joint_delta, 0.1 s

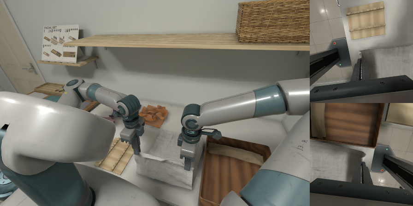R joints 126 35 -119 140 107 -64 4, 382 -153 968, -3 1 -100, -100 1 3, 4. L joints 98 29 -85 135 102 -90 16, 386 86 967, -3 -1 -100, 100 -2 -3, 4. Torso joints 643. Base. Camera 2 -189 1533, 77 33 -54, 35 -93 -7

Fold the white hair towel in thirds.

R467500493415567467396498 L477502495413538486414498 B500500500
